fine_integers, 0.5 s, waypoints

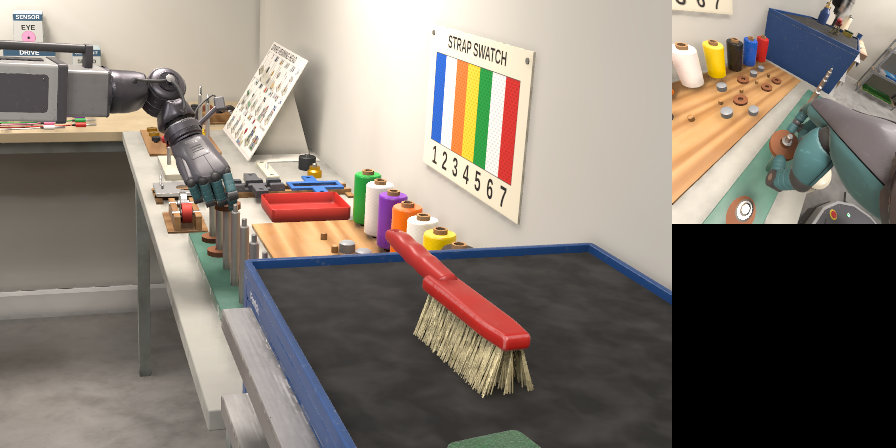R 666 22 125, 32 6 -94, 18 -98 0, 17, tips 17 22 105, 17 75 105, 7 33 75, -8 30 68, -17 30 61. Base. Camera 404 -1589 589, 26 92 -28, 96 -26 4
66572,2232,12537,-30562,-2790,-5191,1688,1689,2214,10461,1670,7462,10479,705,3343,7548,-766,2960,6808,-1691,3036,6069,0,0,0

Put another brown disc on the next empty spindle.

66574,2200,5216,-30326,-2759,-6164,178,1789,2614,10361,1693,7120,10382,705,3242,7564,-876,2960,6628,-1613,3056,6196,11,3,1
